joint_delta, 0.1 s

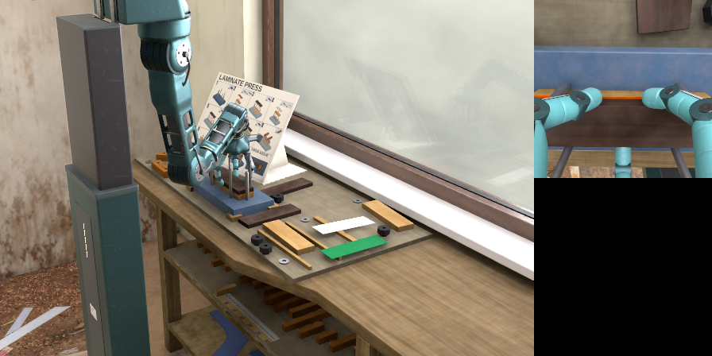R joints -28 5 112 20 -82 151, 393 209 84, 0 1 -100, -50 -87 0, 60, tips 0 -32 151, 26 15 151, -45 26 152. Torso joints 708. Base. Camera -657 -1628 926, 50 78 -37, 84 -54 0

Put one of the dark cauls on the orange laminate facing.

R500499500500501499486t500504499i492495497m516490497 B500500500
